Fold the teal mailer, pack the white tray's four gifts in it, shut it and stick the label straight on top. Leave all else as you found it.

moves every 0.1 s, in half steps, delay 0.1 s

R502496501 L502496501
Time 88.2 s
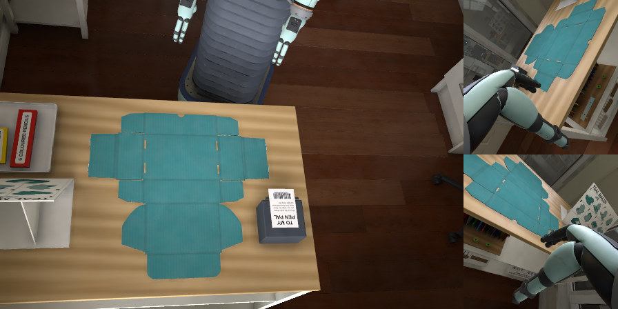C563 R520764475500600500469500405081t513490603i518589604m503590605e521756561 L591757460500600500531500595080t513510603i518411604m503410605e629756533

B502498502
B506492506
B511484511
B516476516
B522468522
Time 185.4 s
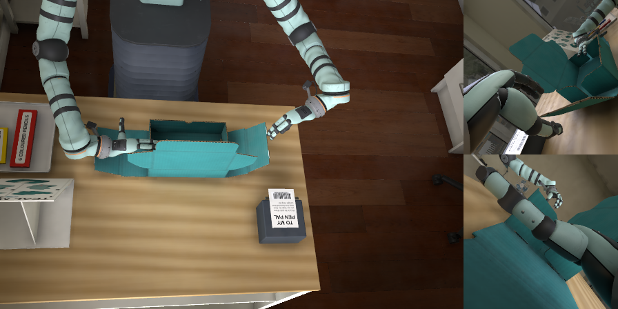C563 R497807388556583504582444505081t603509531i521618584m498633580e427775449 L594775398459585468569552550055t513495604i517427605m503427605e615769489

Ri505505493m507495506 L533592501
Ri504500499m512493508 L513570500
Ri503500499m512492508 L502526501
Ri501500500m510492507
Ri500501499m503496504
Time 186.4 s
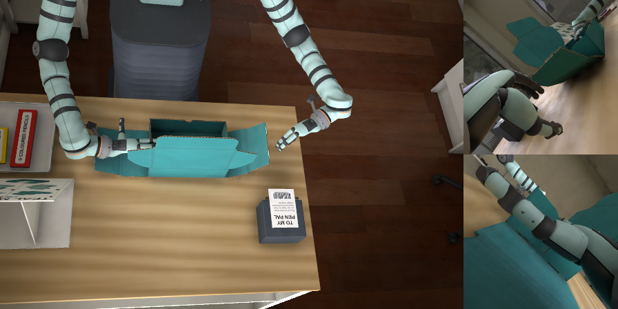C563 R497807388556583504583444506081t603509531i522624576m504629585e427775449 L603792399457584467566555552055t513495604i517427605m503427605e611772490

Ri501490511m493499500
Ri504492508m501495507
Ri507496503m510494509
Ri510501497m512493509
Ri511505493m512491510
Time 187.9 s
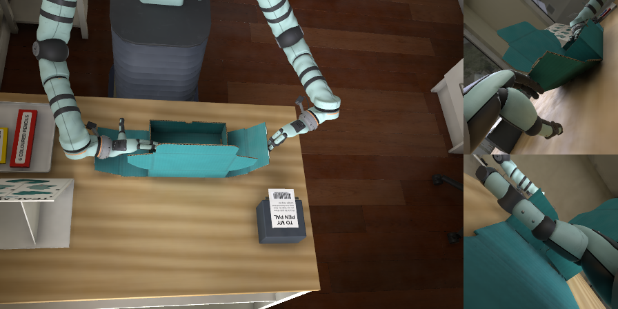C563 R497807388556583504582444506081t603509531i514617585m495635577e427775449 L593794398456583465565556551055t513495604i517427605m503427605e606776492

Ri511502496m512494508 L430448497494502508500
Ri512506492m512489512 L423454496494502508500e473518496
Ri510507490m508494506 L423466496496500507500e468520495
Ri504504495m500503497 L433480497498500506500e470518496
Ri496500501m488506494 L447488498497500503500i501499500
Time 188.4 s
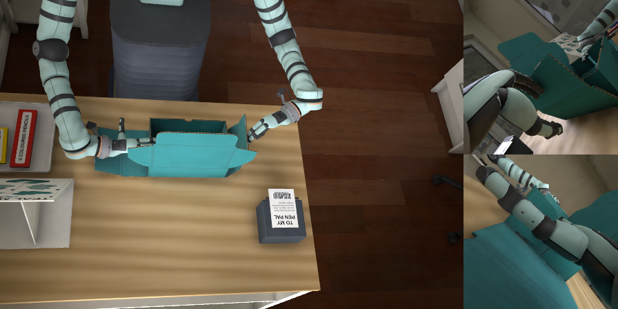C563 R497807388556583504582444505081t603509531i529624576m514625590e427775449 L574782397451578461561563548055t513495604i517427605m503427605e601780492

Ri489497506m488505494 L462492499
Ri488495508m488504494 L470496499499504502500i501498500
Ri488492509m488504493 L473500498499508502500
Ri494490511m488503493 L474504497500510500500
Ri502492509m493503493 L473506496500510500500
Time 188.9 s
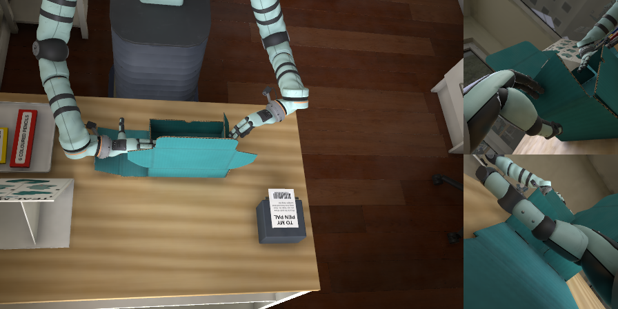C563 R497807388556583504582444506081t603509531i516622579m501633580e427775449 L563781396448576461561565546055t513495604i518427605m503427605e597783491

Ri510493507m500501498 L471510497501508498500
Ri511498501m509500500 L473512498503504497500
Ri511502496m512498503 L474514500505504491500
Ri512507491m512496505 L477516499507504485500i500499500
Ri511506492m510495506 L482516500510504482500
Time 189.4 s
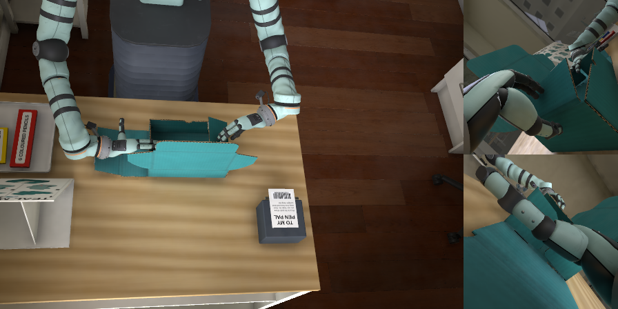C563 R497807388556583504582444505081t603509531i523617584m505635577e427775449 L556784395448579466566562543056t513495604i518426605m503427605e595783488

Ri505502497m503497503 L488512498511504483500
Ri497498504m493500500 L493510499510504485500
Ri490497506m488504496 L494512501510506485500i500501500
Ri488497505m488505494 L496508499507504488500m501500500
Ri488494507m488504493
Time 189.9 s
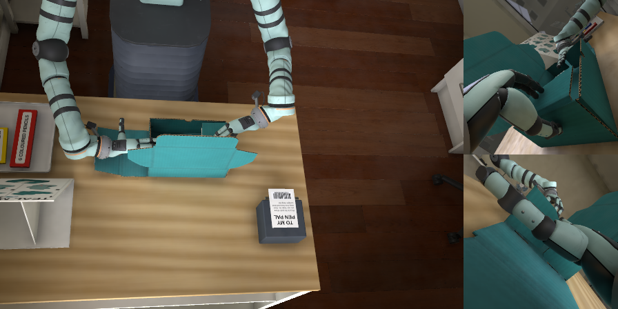C563 R497807388556583504582444505081t603509531i524624577m508631583e427775449 L553789395460588476576547545057t513495604i518426605m503426605e598780483

Ri493491510m488502495
Ri500490510m493497503 Lm500502500
Ri511495506m501492512
Ri511502498m510490514
Ri511504495m512489513
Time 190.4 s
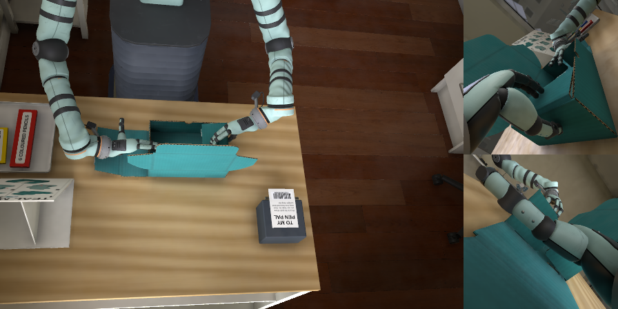C563 R497807388556583504582444505081t603509531i516615587m496634578e427775449 L553789395462590477577545545057t513495604i518426605m504425605e599779483

Ri512503495m512488512
Ri511503494m509489510 Lm500503501
Rm502494506
Ri500499501m492502499
Ri492497506m488509491
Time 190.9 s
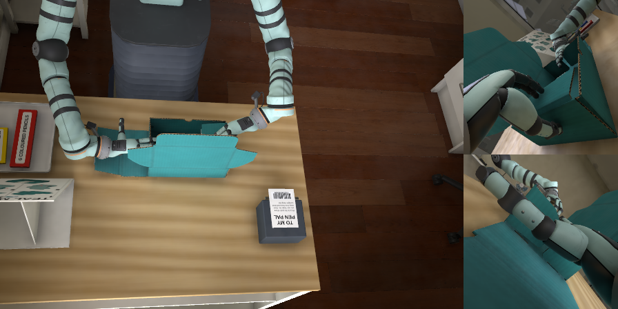C563 R497807388556583504582444505081t603509531i530624575m514621593e427775449 L553789395462589477577545545056t513495604i518426605m504426606e599779483

Ri486497506m486513484 L497500500501502498500t500497500i500503500m500501500
Ri486496506m486511483 L495504496503508490500t500495500i500505500m500500499
Ri489492508m487506489 L495508493505514481500t500495500i500505500
R500504503i498490511m494499501 L494510492506516477500t499500500i500501500
Ri508493508m505494511 L494510492505516475500t500493500i500504500m500503500e501482462
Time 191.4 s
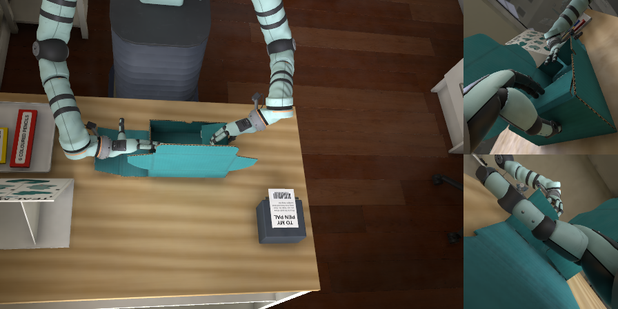C563 R497807388556583504583444505081t603509531i513621581m494637572e427775449 L553790395467592481583538541052t513493604i518430605m504426605e600777479

R497506503i513498502m514490516 L498510493502516481500
Ri513504494m514488516 L498510496500516484500t501492500i500504500m500503500
Ri513504494m514486515 L498510496499516486500t501493500i500504500m500503500
R502506504i514506490m508485513 L498510496497518487500i500504500m500503500
Ri510505492m499491508 L499514494497522485500t500494499i500504500m500503500
